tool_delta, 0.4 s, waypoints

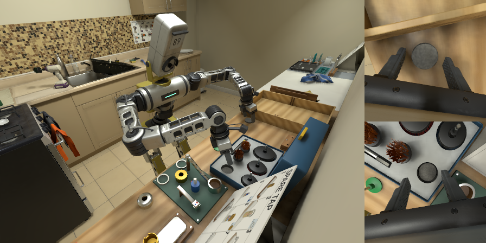R 157 514 510, 29 96 0, 1 0 -100, 56. L 387 594 915, 27 96 11, 35 1 -94, 68. Base. Camera 622, -3 55 84, 100 6 0

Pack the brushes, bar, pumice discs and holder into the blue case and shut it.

R506500466500500500500 L500500509499500501500 B499500500
